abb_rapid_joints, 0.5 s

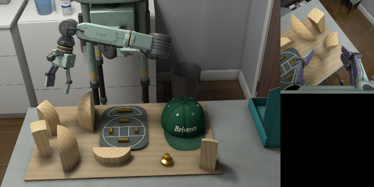R joints -42 110 56 129 77 87 -60, 571 -216 1006, 37 -27 -89, -57 -82 1, 82. Torso joints 577. Base. Camera 1820 138 1898, -80 -1 -60, 1 100 -4
MoveAbsJ [-41.9,109.8,56.4,128.9,76.5,87.3,-60.2], vmax, fine, tool0;
g_MoveTo 81.9;
Set_torso [576.8];
Set_base [0.0,0.0,0.0];

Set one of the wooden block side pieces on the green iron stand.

MoveAbsJ [-37.4,108.5,64.5,128.8,83.5,82.1,-65.7], vmax, fine, tool0;
Set_torso [577.9];
Set_base [-0.1,0.0,0.0];
